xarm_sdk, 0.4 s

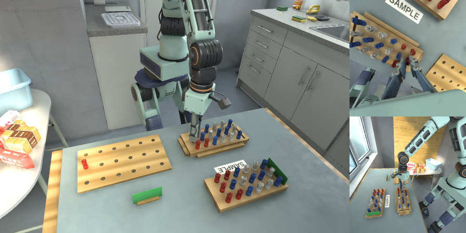R 445 -186 70, 0 0 -100, 50 -87 0, 13. Base. Camera 828 -549 563, -63 46 -63, 56 83 4
arm.set_servo_cartesian([445.5, -186.3, 70.2, 179.9, 0.0, 29.9])
arm.set_gripper_position(80)
base.move(0.0, 0.0, 0.0)

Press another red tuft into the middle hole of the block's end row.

arm.set_servo_cartesian([445.4, -186.6, 60.6, 179.8, -0.1, 30.0])
arm.set_gripper_position(0)
base.move(0.0, 0.1, 0.0)
